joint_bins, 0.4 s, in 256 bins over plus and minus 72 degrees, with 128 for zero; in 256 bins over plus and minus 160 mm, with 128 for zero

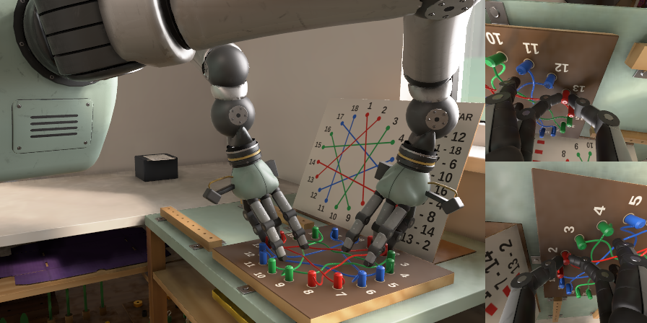R joints 106 53 -121 92 -65 22 -50, 535 -313 43, -6 26 -96, -100 0 6, 5, tips 0 -12 143, 23 78 145, 0 11 146, -23 78 145. L joints 102 -11 -107 103 -67 -9 103, 404 -151 41, 24 -12 -96, 20 98 -8, 5, tips 0 11 144, 23 -78 145, 0 -12 146, -23 -78 145. Torso joints 665. Base. Camera -129 -716 313, 63 76 -17, 77 -64 0

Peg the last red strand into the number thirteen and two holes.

128 128 128 129 128 128 128 16 128 116 133 128 128 128 128 148 138 128 128 128 128 128 128 128 127 128 130 15 128 140 133 128 128 128 128 109 137 128 128 128 128 128 128 128
